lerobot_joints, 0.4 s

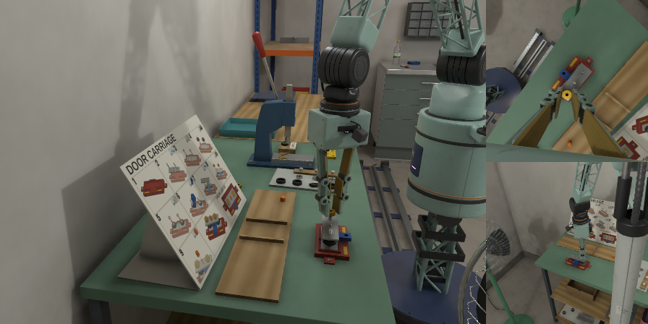R joints -53 42 111 0 27 -67, 461 580 889, 0 0 -100, 86 50 0, 24. Torso joints 145. Base. Camera 505 1465 1338, 19 -91 -36, -98 -20 -1
{"j1.pos": -53.4, "j2.pos": 42.0, "j3.pos": 110.9, "j4.pos": 0.1, "j5.pos": 27.0, "j6.pos": -66.9, "grip.pos": 14, "t1.pos": 145.5, "forward.pos": 0.0, "left.pos": 0.0, "turn_left.pos": 0.0}

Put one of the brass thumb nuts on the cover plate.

{"j1.pos": -53.4, "j2.pos": 42.4, "j3.pos": 111.1, "j4.pos": 0.0, "j5.pos": 26.5, "j6.pos": -66.8, "grip.pos": 9, "t1.pos": 145.5, "forward.pos": 0.0, "left.pos": 0.1, "turn_left.pos": 0.0}
